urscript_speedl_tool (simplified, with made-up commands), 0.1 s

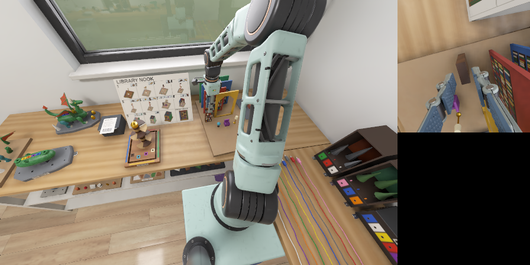R 62 553 569, 0 100 0, -24 0 97, 32. Base. Head -10 55. Camera 1480, 0 82 57, 100 0 0

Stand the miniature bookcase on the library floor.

speedl(in_tool([-0.001, 0.001, 0.083, 0.00, 0.00, 0.00]), a=5)
rq_move(196)
set_base([0.000, 0.000, 0.00])
set_head([0.00, 0.00])
